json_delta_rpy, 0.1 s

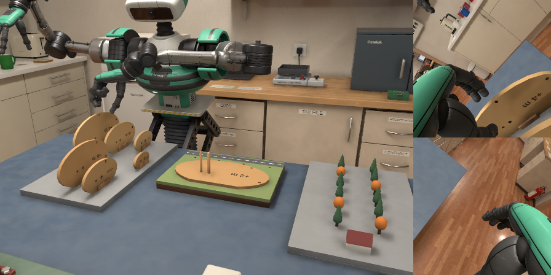R 431 -392 323, 0 -1 -100, 100 0 0, 96, tips 15 -12 123, 21 106 124, 4 106 125, -13 107 122, -28 104 102. L 478 -12 162, 23 -27 -93, 7 96 -26, 42, tips 15 -19 124, 23 -76 126, 7 -75 125, -10 -40 66, -21 -39 60. Base. Camera 1371 673 453, -87 -34 -35, -36 93 -2

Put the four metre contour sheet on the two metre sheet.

{"left": {"position": {"x": -1.3, "y": -4.5, "z": -9.9}, "rotation": {"roll": -0.2, "pitch": -0.2, "yaw": 0.0}, "grip": 0.44}}
